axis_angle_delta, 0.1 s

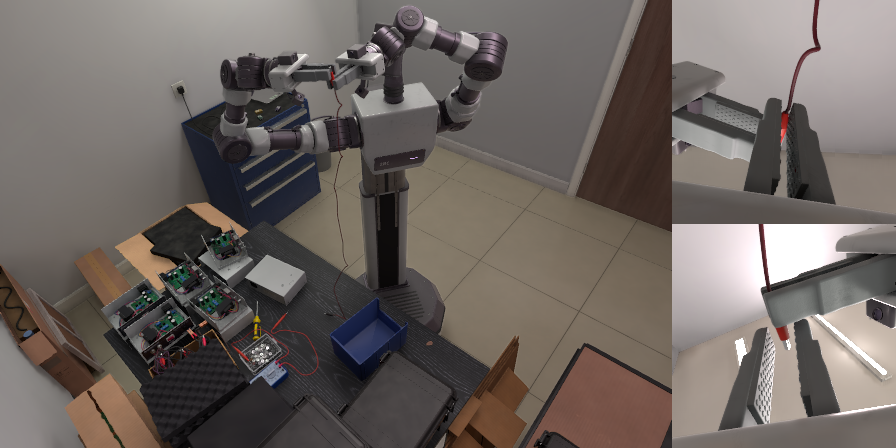R 414 -240 1689, 57 81 12, -82 57 0, 19. L 419 -252 1660, 66 -75 -3, 75 65 12, 7. Camera 1339 -362 2102, -73 7 -68, 18 98 -9

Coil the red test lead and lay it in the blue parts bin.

right position: 0.3 0.5 0.0
left rotation: -0.79 -0.58 -0.22 0.1; gripper: 0.0
